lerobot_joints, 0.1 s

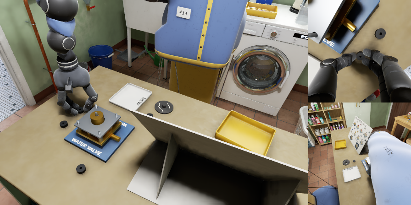R joints 123 45 -128 121 -67 12 -138, 658 -284 23, 0 0 -100, 47 -88 1, 16, tips 0 -20 177, 15 18 179, -15 18 179. Torso joints 582. Camera 1090 161 552, -71 -25 -66, -36 93 3
{"j1.pos": 123.3, "j2.pos": 45.3, "j3.pos": -128.5, "j4.pos": 120.6, "j5.pos": -67.3, "j6.pos": 12.4, "j7.pos": -138.0, "grip.pos": 11, "thumb_x.pos": 0.0, "thumb_y.pos": -20.4, "thumb_z.pos": 177.1, "index_x.pos": 15.2, "index_y.pos": 18.5, "index_z.pos": 178.9, "middle_x.pos": -15.2, "middle_y.pos": 18.0, "middle_z.pos": 178.7, "t1.pos": 581.6}

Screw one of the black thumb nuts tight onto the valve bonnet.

{"j1.pos": 123.3, "j2.pos": 45.3, "j3.pos": -128.5, "j4.pos": 120.6, "j5.pos": -67.3, "j6.pos": 12.4, "j7.pos": -138.0, "grip.pos": 0, "thumb_x.pos": 0.0, "thumb_y.pos": -10.4, "thumb_z.pos": 172.1, "index_x.pos": 15.2, "index_y.pos": 10.5, "index_z.pos": 174.9, "middle_x.pos": -15.2, "middle_y.pos": 12.0, "middle_z.pos": 174.7, "t1.pos": 581.7}
